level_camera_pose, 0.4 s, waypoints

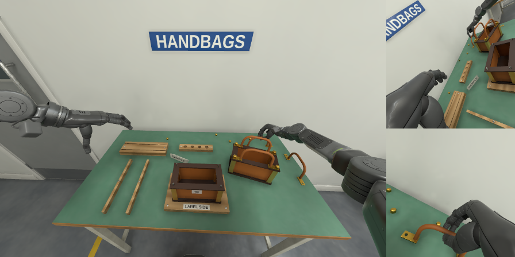R 419 525 596, -26 93 25, 1 -25 97, 6, tips 15 35 124, 24 56 125, 6 57 125, -10 40 60, -21 40 54. L -290 306 336, 13 98 11, -73 17 -66, 96, tips 16 25 115, 21 -120 115, 4 -120 117, -13 -121 113, -28 -116 93. Base. Camera 1408, 0 61 79, 100 0 0
R605631399474593525501475597006t500500500i500500500m500500500r500500500l500500500 L428577334513598511427517434096t500500500i500500500m500500500r500500500l500500500 B500500500

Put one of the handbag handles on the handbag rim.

R605620399474593525501475597000t501511497i499494498m500495498r500501497l500501497 L428577334513599511428517433096t500502499m500499500l500499500 B500501500
